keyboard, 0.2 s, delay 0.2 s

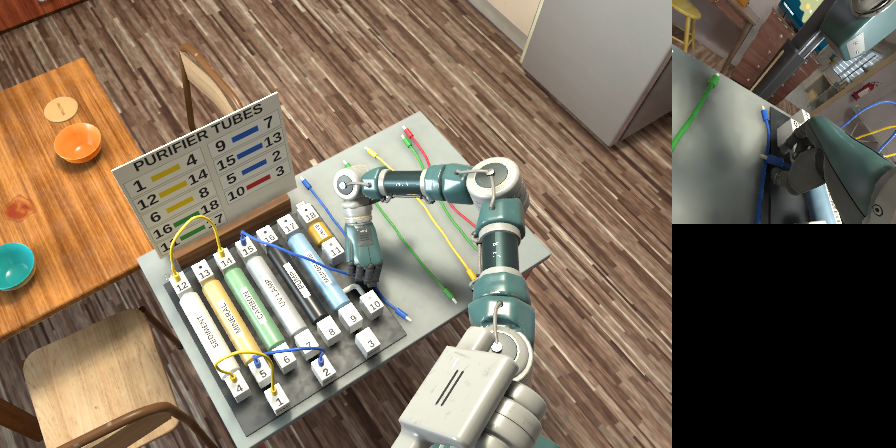R 65 1259 594, -4 97 -24, 24 -22 -95, 12, tips 15 28 124, 15 66 125, 6 43 74, -10 40 66, -22 40 60. Base. Camera 2092, 0 87 50, 100 1 0

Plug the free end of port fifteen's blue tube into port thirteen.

> f1 x1
